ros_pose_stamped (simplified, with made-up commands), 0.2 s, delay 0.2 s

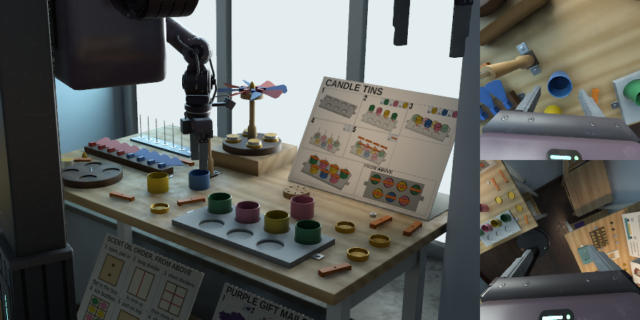R 393 -471 495, 0 0 -100, 0 -100 0, 110. L 405 353 76, 0 0 -100, -18 -98 0, 74. Base. Camera -372 -1287 665, 46 83 -31, 88 -48 0
right_pose: {position: {x: 0.3929, y: -0.4706, z: 0.4953}, orientation: {x: -1.000, y: 0.000, z: 0.001, w: 0.001}}
right_gripper: {position: 0.1100}
left_pose: {position: {x: 0.4051, y: 0.3532, z: 0.0756}, orientation: {x: -0.996, y: 0.092, z: 0.001, w: 0.000}}
left_gripper: {position: 0.0742}
base: {forward: 0.0000, left: 0.0000, turn_left: 0.000}

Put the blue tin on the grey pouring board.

right_pose: {position: {x: 0.3930, y: -0.4717, z: 0.4950}, orientation: {x: -1.000, y: 0.000, z: 0.001, w: 0.001}}
left_pose: {position: {x: 0.4053, y: 0.3548, z: 0.0737}, orientation: {x: -0.996, y: 0.090, z: 0.000, w: 0.002}}
base: {forward: 0.0001, left: 0.0001, turn_left: 0.000}
